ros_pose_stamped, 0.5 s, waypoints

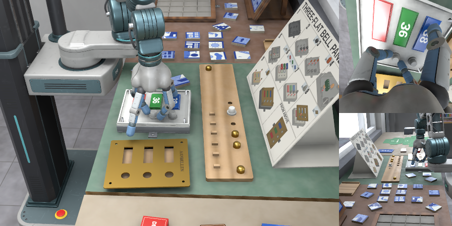R 329 -285 45, 0 1 -100, 87 -49 0, 25, tips 0 -22 158, 104 0 152, 0 21 158, -104 0 153. Base. Camera 457 -1209 725, -7 80 -59, 100 7 -3
pose: {position: {x: 0.3286, y: -0.2851, z: 0.0448}, orientation: {x: -0.864, y: -0.504, z: -0.002, w: 0.002}}
gripper: {position: 0.0245}
thumb: {thumb_x: 0.0000, thumb_y: -0.0224, thumb_z: 0.1578}
index: {index_x: 0.1039, index_y: 0.0000, index_z: 0.1524}
middle: {middle_x: 0.0000, middle_y: 0.0211, middle_z: 0.1581}
ring: {ring_x: -0.1037, ring_y: 0.0000, ring_z: 0.1530}
base: {forward: 0.0000, left: 0.0000, turn_left: 0.000}

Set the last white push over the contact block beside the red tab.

pose: {position: {x: 0.3286, y: -0.2850, z: 0.0618}, orientation: {x: -0.864, y: -0.504, z: -0.002, w: 0.002}}
gripper: {position: 0.0295}
thumb: {thumb_x: 0.0000, thumb_y: -0.0244, thumb_z: 0.1578}
index: {index_x: 0.1228, index_y: 0.0000, index_z: 0.1391}
middle: {middle_x: 0.0000, middle_y: 0.0241, middle_z: 0.1574}
ring: {ring_x: -0.1233, ring_y: 0.0000, ring_z: 0.1381}
